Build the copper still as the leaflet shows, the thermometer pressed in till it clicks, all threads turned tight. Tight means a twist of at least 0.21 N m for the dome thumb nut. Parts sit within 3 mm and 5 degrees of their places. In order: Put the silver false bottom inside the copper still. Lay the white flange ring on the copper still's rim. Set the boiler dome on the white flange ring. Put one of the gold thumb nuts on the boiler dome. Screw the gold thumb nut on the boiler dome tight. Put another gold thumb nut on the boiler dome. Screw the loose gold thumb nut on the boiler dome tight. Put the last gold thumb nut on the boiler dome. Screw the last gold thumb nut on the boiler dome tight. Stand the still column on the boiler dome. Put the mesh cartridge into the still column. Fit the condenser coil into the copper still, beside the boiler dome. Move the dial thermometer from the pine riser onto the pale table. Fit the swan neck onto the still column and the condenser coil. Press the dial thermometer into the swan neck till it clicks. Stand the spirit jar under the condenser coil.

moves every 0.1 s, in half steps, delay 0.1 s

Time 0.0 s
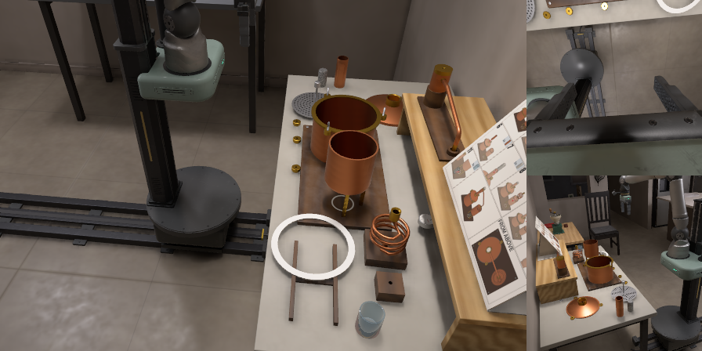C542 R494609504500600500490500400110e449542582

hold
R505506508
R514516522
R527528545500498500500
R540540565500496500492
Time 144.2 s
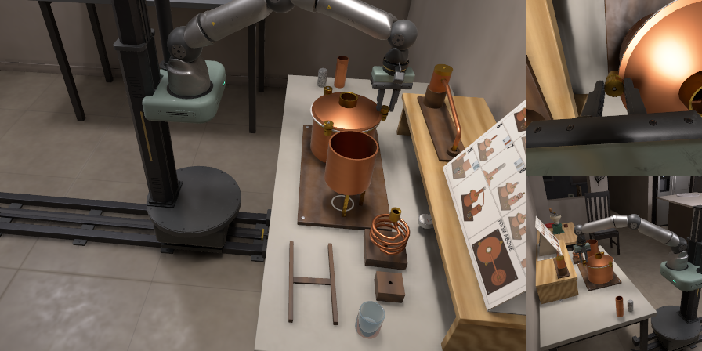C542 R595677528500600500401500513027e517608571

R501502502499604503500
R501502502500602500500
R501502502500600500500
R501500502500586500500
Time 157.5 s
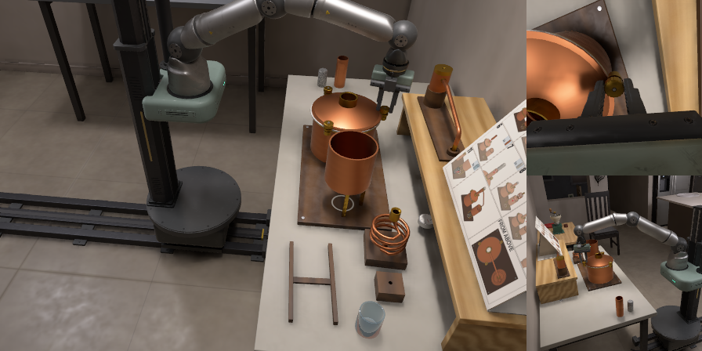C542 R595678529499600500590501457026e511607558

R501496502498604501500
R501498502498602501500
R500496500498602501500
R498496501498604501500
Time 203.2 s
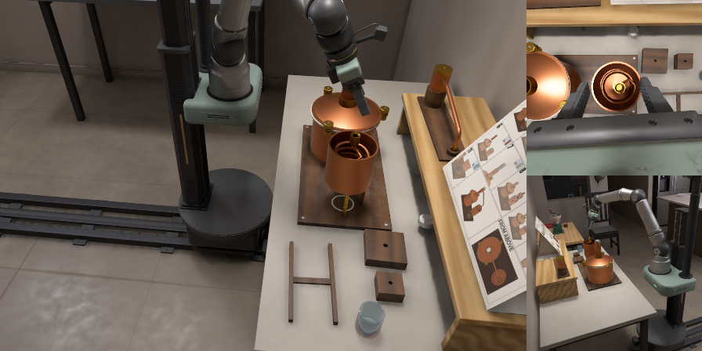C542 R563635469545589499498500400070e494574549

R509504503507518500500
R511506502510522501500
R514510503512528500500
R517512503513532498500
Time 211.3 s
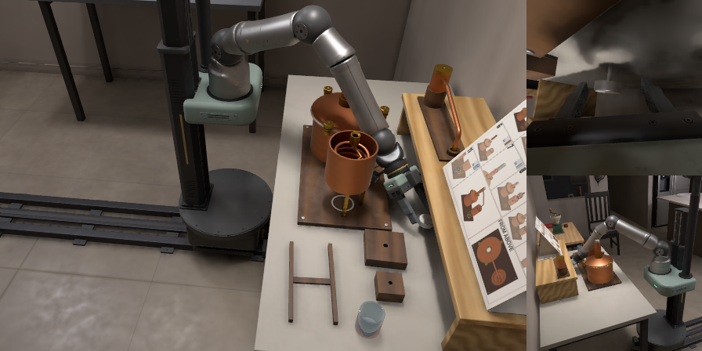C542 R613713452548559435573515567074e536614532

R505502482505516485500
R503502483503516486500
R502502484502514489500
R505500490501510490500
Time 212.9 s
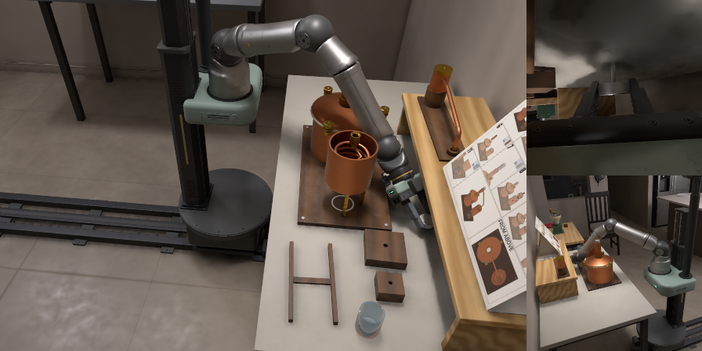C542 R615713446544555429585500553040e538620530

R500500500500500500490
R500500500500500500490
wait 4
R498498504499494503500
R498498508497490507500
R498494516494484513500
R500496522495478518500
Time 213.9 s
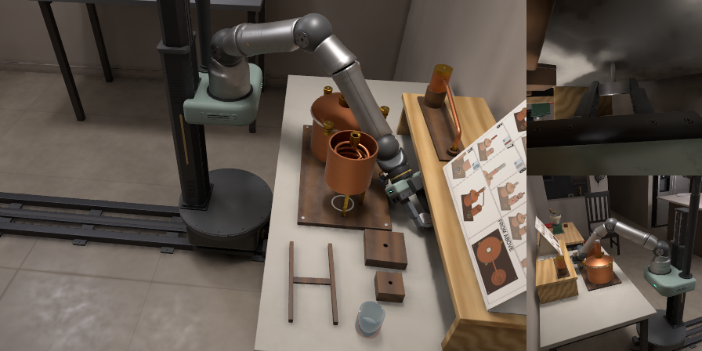C542 R614713447546555430582504557040e537619530

R496494524494476520500
R496494527495474522500
R497496528495474522500
R493494526496476519500
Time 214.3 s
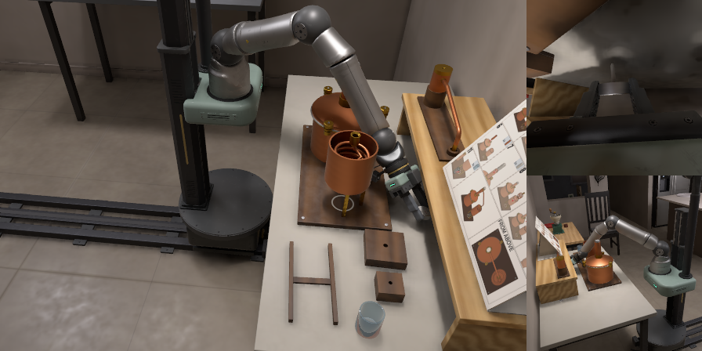C542 R614712453549560437568519571040e535614532

R494496528498476518500
R494494528498476518500
R494494528498476518500
R494492530498476518500
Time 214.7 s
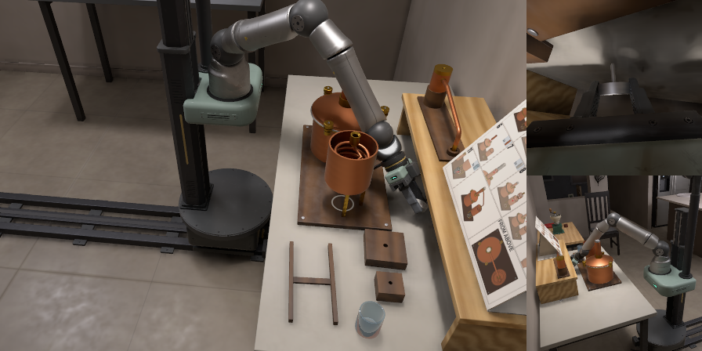C542 R613711459551566445550529581040e533610533

R491492534499476520500
R489490538500474522500
R487488539503472522500
R487486539503470522500
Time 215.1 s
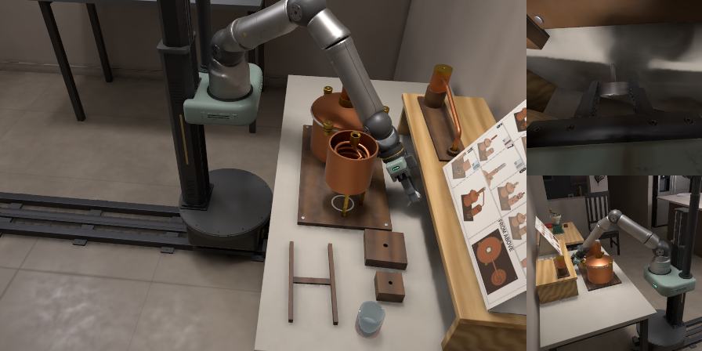C542 R610709467550573454528536589040e532604537

R483488540503470522500
R480486539504472524500
R480484535504472524500
R479484533504472524500
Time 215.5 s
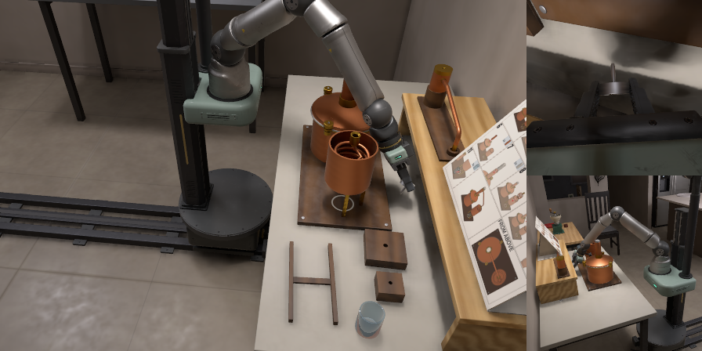C542 R607706476545583466502537593040e529598540

R476482530503472522500
R477480527501472523500
R475478524501472523500
R475472521501472523500e489482509
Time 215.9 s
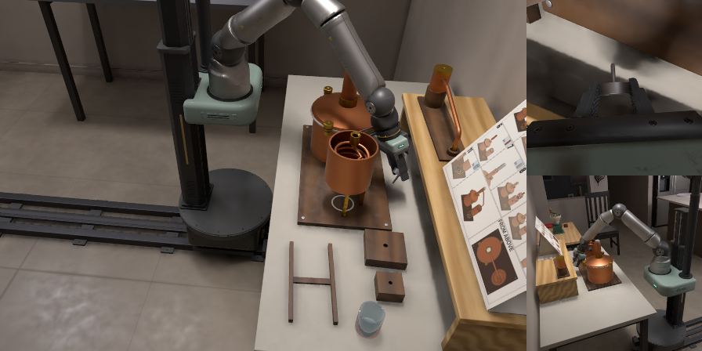C542 R601701482536590476475534591040e527594544

R475460521501474523500e485478514
R479448526501478521500e485476521
R487440539503484515500e484470530
R496436553504488509500
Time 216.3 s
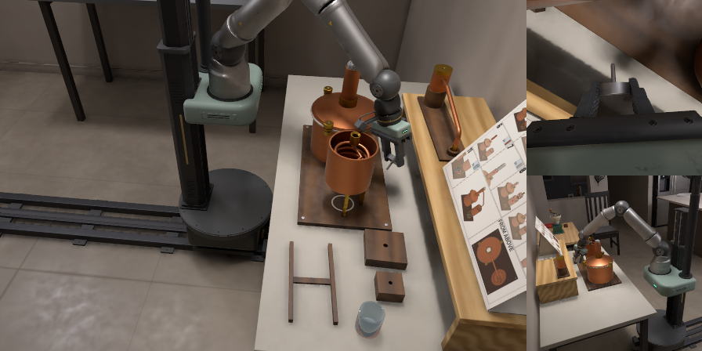C542 R596692487525595483454527584040e524589547

R510440563504490502500
R524446566503490498500
R537452567501490494500
R545458569499488491500
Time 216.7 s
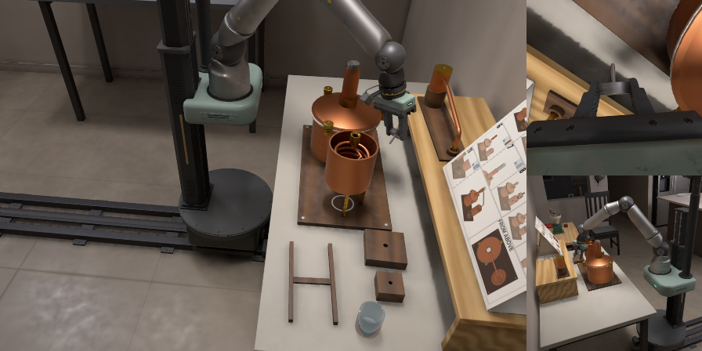C542 R600679501525596487447525581040e520582555

R548466569498486489500
R549472571498484489500
R543480577500484493500
R532488582501482497500
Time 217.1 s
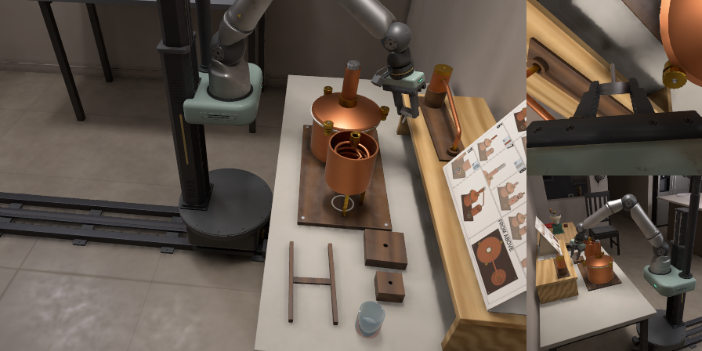C542 R610672517534593489440530574040e519578562

R513498585501478504500
R493506588500474512500
R479516585502472518500
R470522582501472521500e499496513
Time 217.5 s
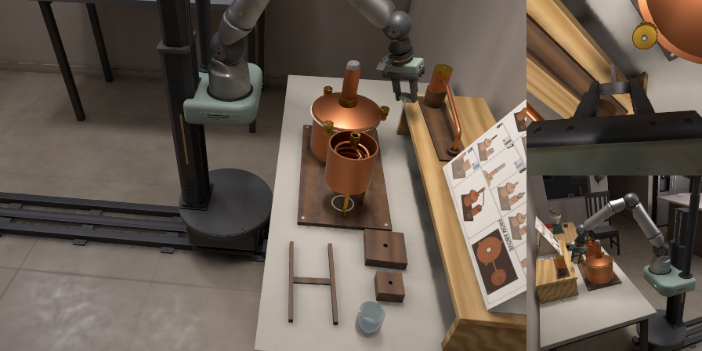C542 R611672536530595495427527563040e518576568

R463528579500472522500e500498512
R461532576498472523500
R468540571500472522500
R476546569500472519500
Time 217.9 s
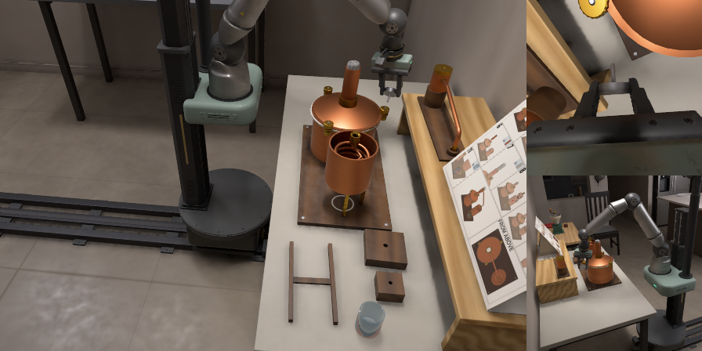C542 R604679553515599499412513545040e518575571

R485554569500470514500
R489558571498468511500
R493564574498468508500
R497564576500466507500
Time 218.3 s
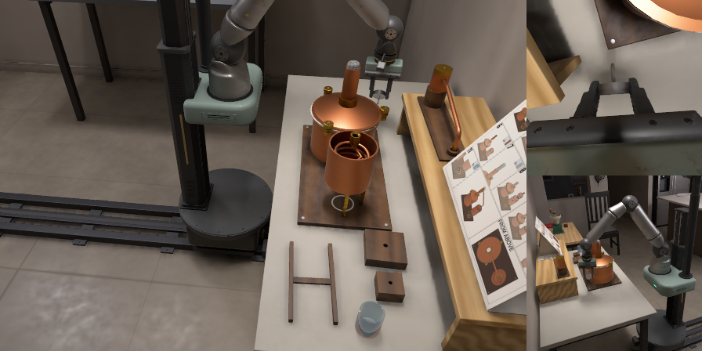C542 R600691568504600500403504523040e524578574

R496562574500468507500
R495558570499468503500
R497548562501472502500
R498538549501478502500e525518505
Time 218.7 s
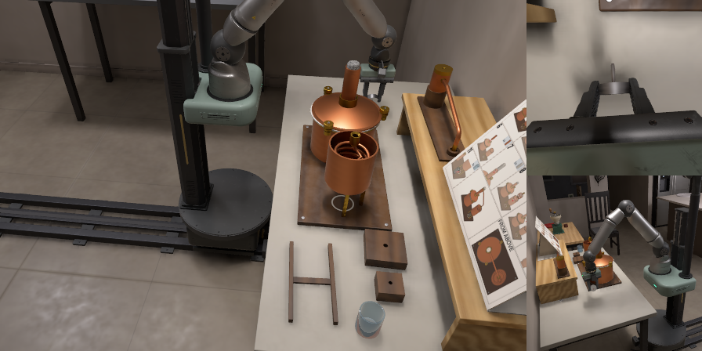C542 R600704584500600500400500499040e533583578

R498530537500484500500
R497524528502488499500
R498518523502490499500
R499514517500492500500
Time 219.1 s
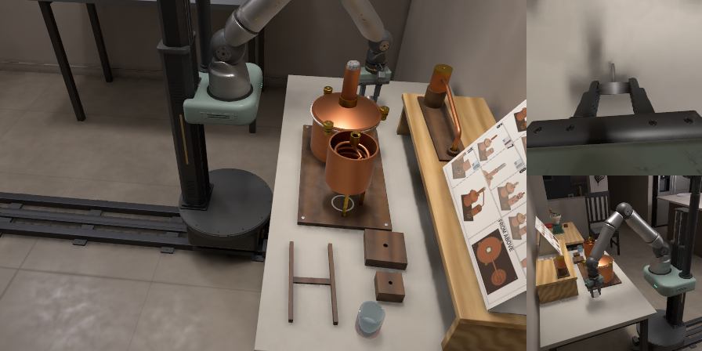C542 R599711593500600501401500486040e538587580

hold
hold
hold
hold
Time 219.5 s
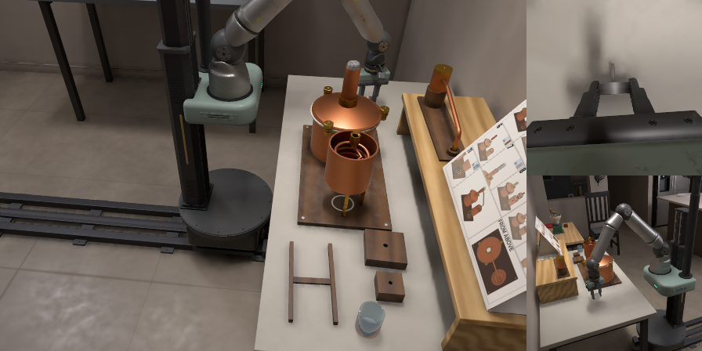C542 R599712594500600501401500484040e538587581

R500500500
R500504500
R500508500
R500510500
R500510500
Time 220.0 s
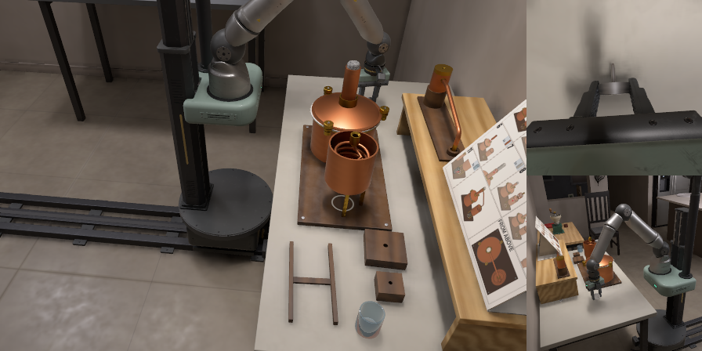C542 R599713594500600501401500484040e539588581

R500510500
R499508503502500499500
R499508503
R500510500
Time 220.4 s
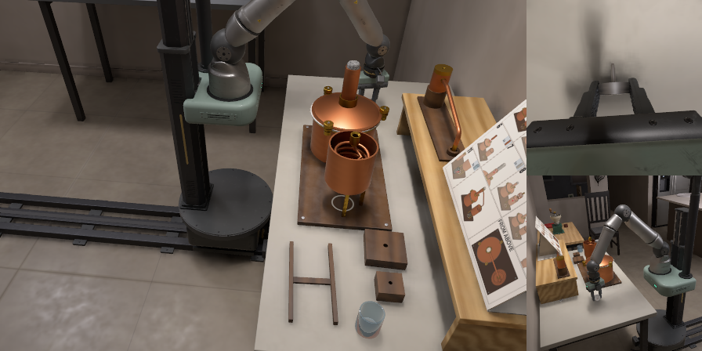C542 R599715594500600502401500484040e540589581

R499510498
R500510500
R500510500
R500508500
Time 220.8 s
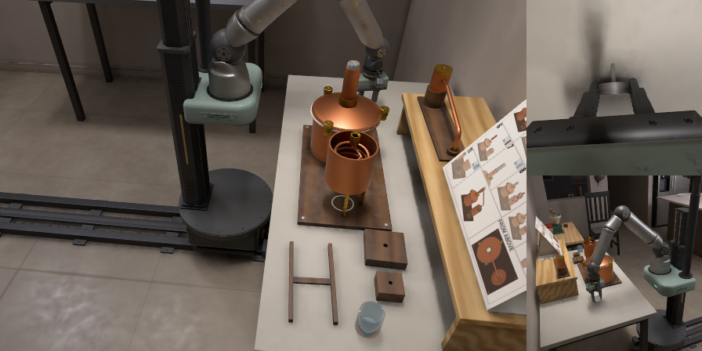C542 R599718594500600502401500484040e541590580

R500504500
hold
R500500500
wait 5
R500500500500500500517
hold
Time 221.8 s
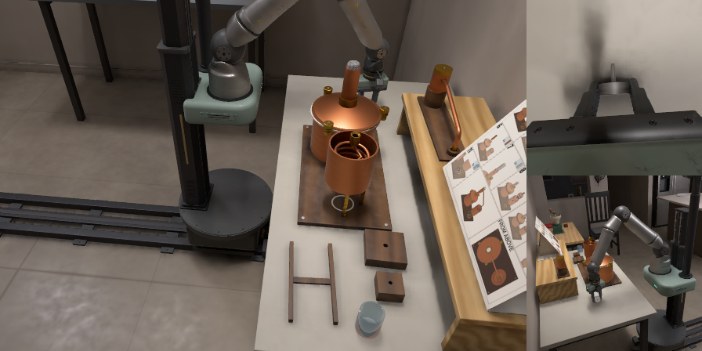C542 R599718594500600502401500484040e541590581

hold
hold
R500498500
R500486500
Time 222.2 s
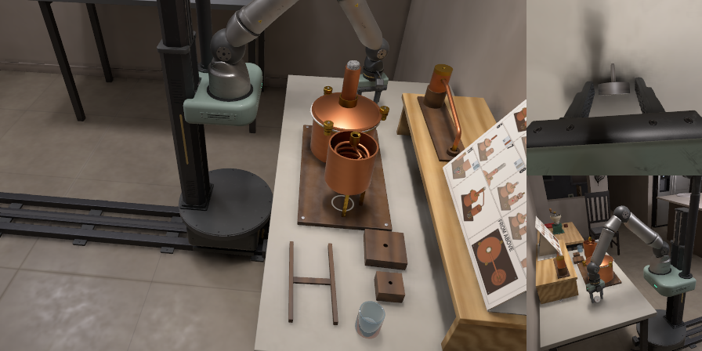C542 R599718594500600502401500484057e541590581

R500470500
R500458500
R501450497
R506438491500498500500
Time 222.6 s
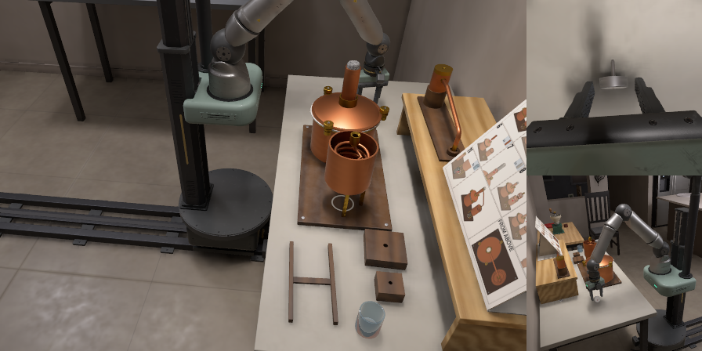C542 R599712594500600502401500484057e538587581

R512426482498496501503
R522412469496490501500
R532404458494484499503
R538402449492480498500
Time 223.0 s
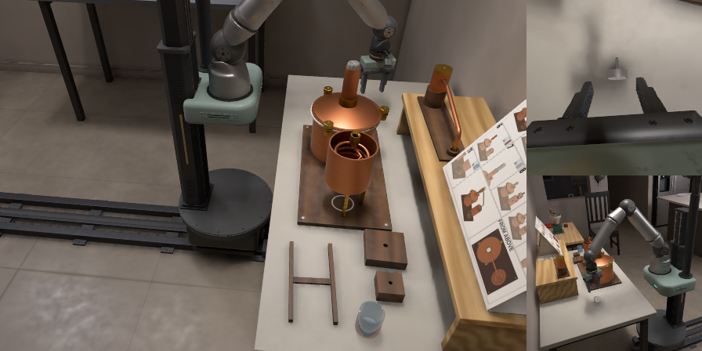C542 R602696590500600500402500480060e531582580

R544404443491476497504
R546406439491472497500e490496480
R547408436489470498504e496500479
R549410437490468495500
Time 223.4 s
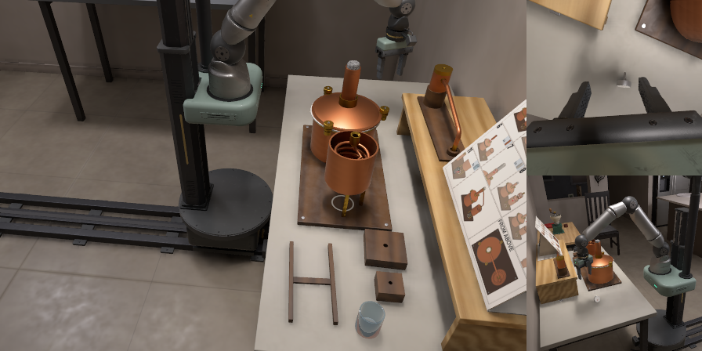C542 R611675578503600494407501463067e527579577

R551414436488468493500
R552418433488470493500
R551422436491472494500
R547434443492476495500
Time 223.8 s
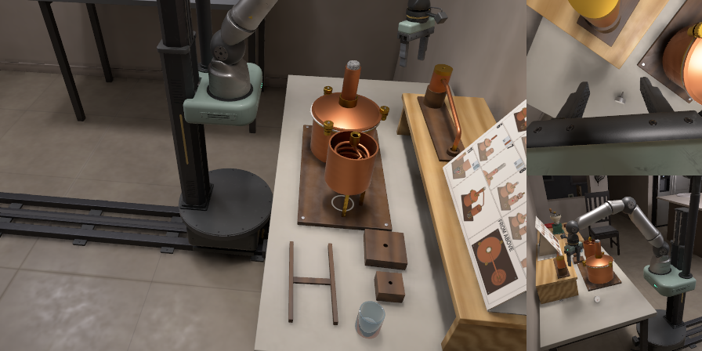C542 R622655563509599487419500442071e528580573

R541450449494480494500
R538470456495484496500
R533486459496490498500
R526502471
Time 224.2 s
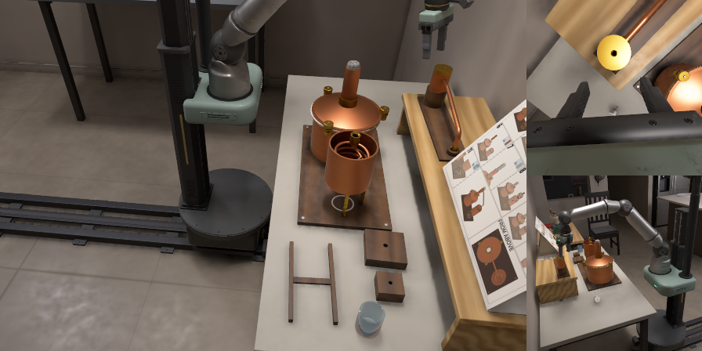C542 R631644552515598485429500430071e532585569

R516510480499498498500
R508510490
R503504498
hold
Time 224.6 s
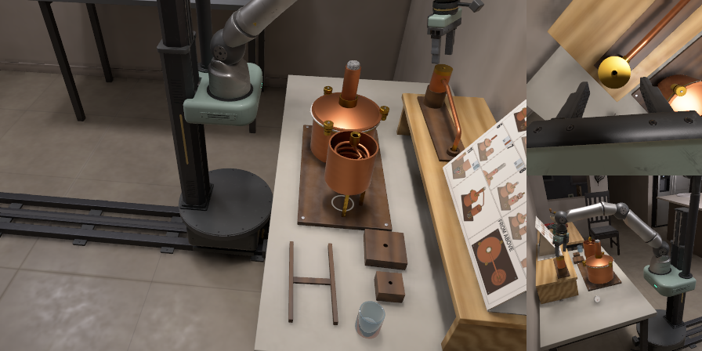C542 R635645547516597484431500428071e536588567

hold
R501512497
R504526495
R507538493500502500500
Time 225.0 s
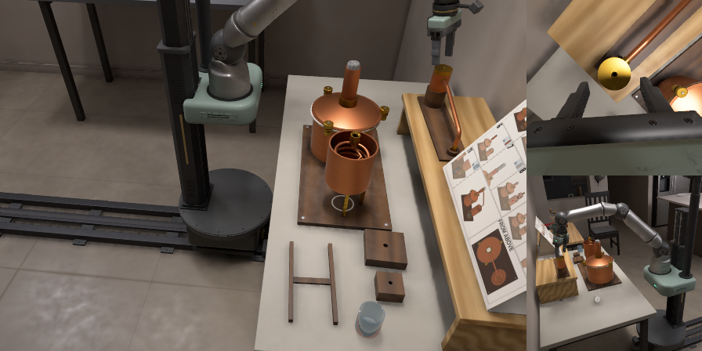C542 R635646547516597484431500428071e536589567

R507544493
R507546493
R507544493
R506540494
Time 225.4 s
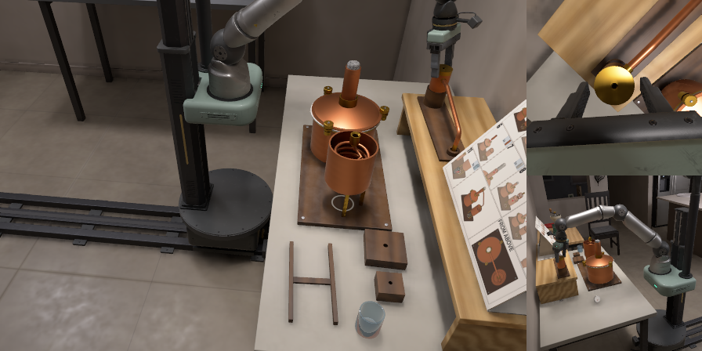C542 R637657545516597484430500428071e539591566

R506532494
R504522495
R503516498
hold
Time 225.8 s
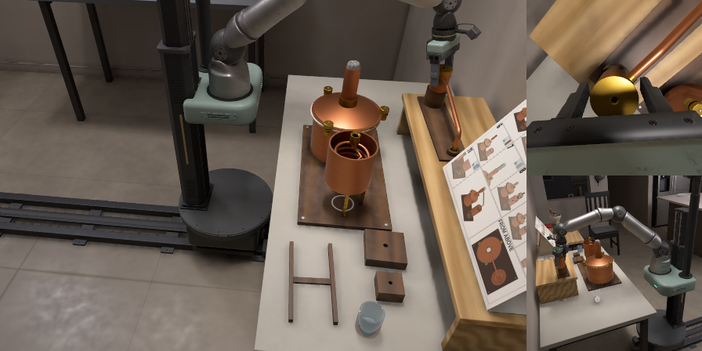C542 R638662544516597484430500428071e540593565

R500502500
R500500500502500499460
R500500500502500499460
R499500498500500500460
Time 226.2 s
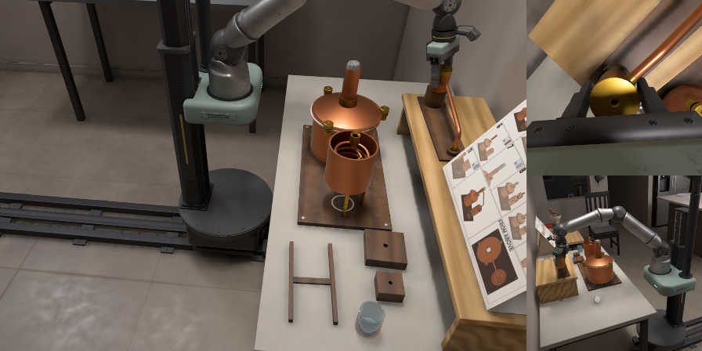C542 R638663544516597485430500428051e540593565

R500500500500500500490
R500500500500500500490
R500500500500500500490
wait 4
R500492500
R500484500
R499478498e497498495
R499478498
